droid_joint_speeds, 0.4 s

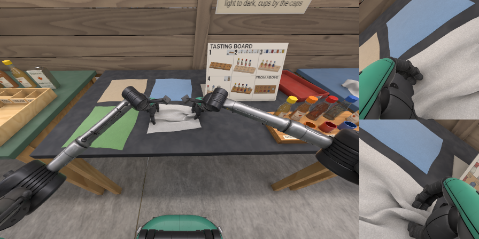R joints 70 39 -73 100 -143 63 -115, 588 -79 15, 5 15 -99, 100 3 6, 23, tips 16 30 123, 23 67 125, 6 68 125, -10 41 63, -21 39 57. L joints 47 32 -43 102 25 -78 44, 582 126 15, 2 -4 -100, -100 1 -2, 69, tips 16 -3 124, 24 -87 125, 6 -87 125, -10 -40 66, -22 -39 60. Torso joints 219. Base. Head 0 38. Camera 152 0 448, 68 0 -73, 0 -100 0

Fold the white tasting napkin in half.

[0.03, 0.01, 0.02, 0.03, 0.03, 0.04, -0.01, 0.46, 0.000, -0.038, 0.001, 0.000, 0.036, 0.000, 0.000, 0.033, 0.000, 0.000, 0.000, 0.006, 0.000, -0.001, 0.007, 0.02, 0.00, 0.02, 0.03, 0.02, -0.05, 0.00, 0.32, 0.000, -0.004, 0.000, 0.000, 0.000, 0.000, 0.000, 0.000, 0.000, 0.000, 0.000, 0.000, 0.000, 0.000, 0.000, 0.000, 0.000, 0.000, 0.000, 0.00, 0.00]
